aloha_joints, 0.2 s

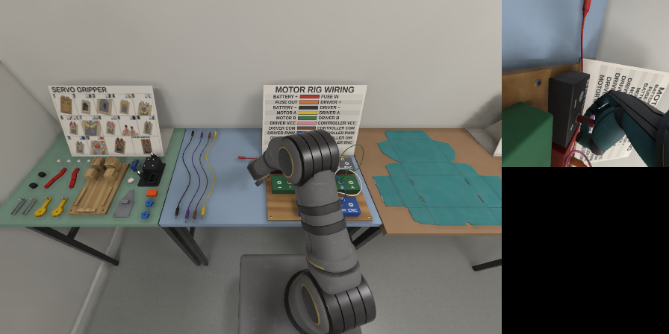R joints -16 43 5 108 -106 52 82, 549 9 53, 14 -79 -60, 99 16 2, 0, tips 12 32 89, 15 50 91, 5 38 53. Torso joints 558. Base. Head 0 52. Camera 13 159 703, 62 0 -79, 0 -100 0
[-0.271, 0.748, 0.089, 1.885, -1.854, 0.913, 1.430, 0.00, 0.012, 0.032, 0.089, 0.015, 0.050, 0.091, 0.005, 0.038, 0.053, 0.558, 0.000, 0.000, 0.000, -0.001, 0.907]

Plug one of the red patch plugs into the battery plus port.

[-0.267, 0.730, 0.082, 1.926, -1.925, 0.882, 1.461, 0.00, 0.013, 0.034, 0.088, 0.016, 0.048, 0.090, 0.005, 0.038, 0.053, 0.557, 0.000, 0.000, 0.000, -0.001, 0.907]
